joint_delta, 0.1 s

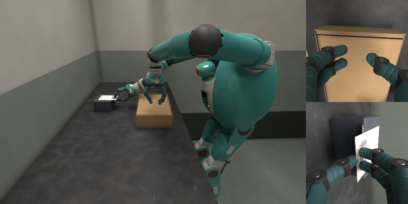R joints 74 35 -81 81 8 -61 94, 681 -102 76, 88 -5 -48, 48 -1 88, 0, tips 0 -7 145, 12 10 146, -12 10 147. L joints 102 55 -91 105 -80 75 67, 439 125 153, -1 0 -100, 100 -4 -1, 28, tips 0 23 146, 12 -22 147, -12 -22 147. Torso joints 481. Base. Camera 486 882 495, -4 -91 -42, -100 4 1

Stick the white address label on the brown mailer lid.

R507509506519511488491499t500506497i500495498m500493498 L501501500501500500501501t500500500i500500500m500500500 B500500500
